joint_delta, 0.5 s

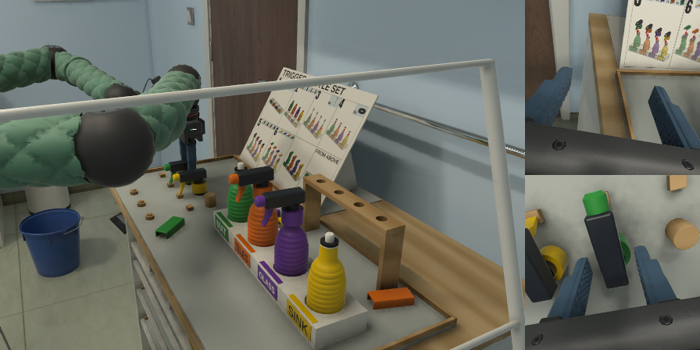R joints 93 11 -91 96 -88 89 -115, 700 188 63, 0 0 -100, -34 94 0, 44. L joints 87 77 -94 136 18 -66 -96, 709 374 112, 91 9 -41, 10 -99 1, 78. Torso joints 567. Base. Camera 751 -969 498, 11 92 -38, 99 -12 0

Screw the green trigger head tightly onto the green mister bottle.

R500499500499502502500457 B500500500
